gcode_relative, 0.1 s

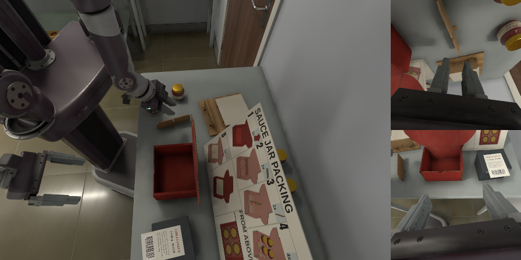R 247 -288 221, 70 33 -63, 51 -85 12, 94. L 348 58 120, 43 28 -86, -22 96 20, 26. Base. Camera 572 -323 734, -16 46 -87, 94 33 1

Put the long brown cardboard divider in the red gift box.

T2 G91 G1 X-4.2 Y-3.1 Z-7.7 A-3.0 B0.0 C7.0 S25.7
